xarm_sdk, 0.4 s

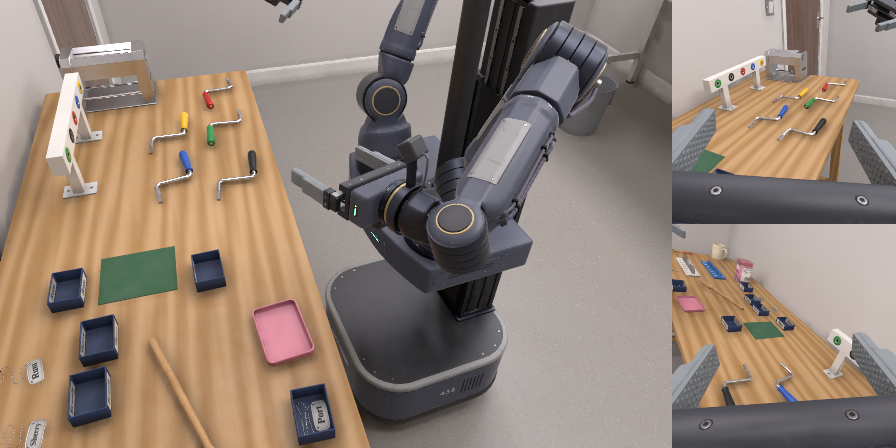R 333 -264 292, 65 75 -11, 73 -57 38, 110. L 365 287 249, 37 -93 -8, -92 -36 -14, 110. Base. Camera 572 859 688, -26 -69 -67, -94 34 0
right.set_servo_cartesian([332.6, -264.0, 292.3, 106.6, -66.6, 123.8])
right.set_gripper_position(850)
left.set_servo_cartesian([365.5, 287.2, 249.3, -119.3, -81.1, -129.2])
left.set_gripper_position(850)
base.move(0.0, 0.0, 0.0)

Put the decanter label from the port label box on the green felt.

right.set_servo_cartesian([333.1, -264.3, 292.0, 106.5, -66.6, 123.9])
left.set_servo_cartesian([365.7, 287.0, 249.3, -119.0, -81.0, -129.4])
base.move(20.9, 1.3, -4.6)
